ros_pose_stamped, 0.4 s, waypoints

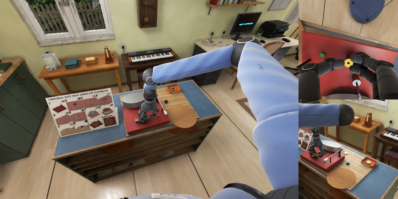R 662 -69 950, 1 4 -100, -34 94 3, 12, tips 0 -21 158, 15 14 160, -15 14 160. Base. Head -7 46. Camera 138 -14 1688, 69 -8 -72, -12 -99 0
pose: {position: {x: 0.6621, y: -0.0693, z: 0.9497}, orientation: {x: -0.170, y: 0.985, z: 0.017, w: 0.008}}
gripper: {position: 0.0123}
thumb: {thumb_x: 0.0000, thumb_y: -0.0209, thumb_z: 0.1580}
index: {index_x: 0.0152, index_y: 0.0141, index_z: 0.1600}
middle: {middle_x: -0.0152, middle_y: 0.0136, middle_z: 0.1602}
base: {forward: 0.0000, left: 0.0000, turn_left: 0.000}
head: {pan: -0.118, tilt: 0.799}

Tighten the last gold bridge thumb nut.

pose: {position: {x: 0.6612, y: -0.0691, z: 0.9494}, orientation: {x: 0.224, y: 0.974, z: 0.019, w: 0.003}}
gripper: {position: 0.0000}
thumb: {thumb_x: 0.0000, thumb_y: -0.0144, thumb_z: 0.1551}
index: {index_x: 0.0152, index_y: 0.0072, index_z: 0.1566}
middle: {middle_x: -0.0152, middle_y: 0.0079, middle_z: 0.1572}
